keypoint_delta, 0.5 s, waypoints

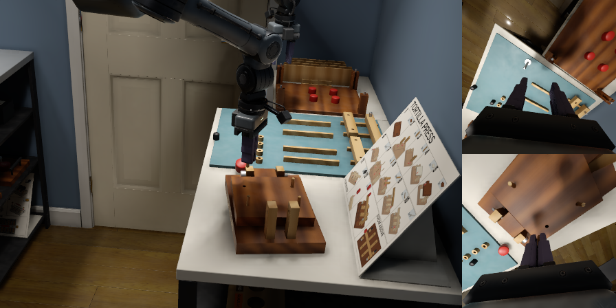R 78 631 1251, 0 100 0, -41 0 -91, 7. L 197 559 1838, 0 100 0, 94 0 34, 46. Base. Camera 759, 2 45 89, 100 -5 0

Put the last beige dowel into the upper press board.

R496534476497501495502501507 L500500500499499500499499500 B500500500
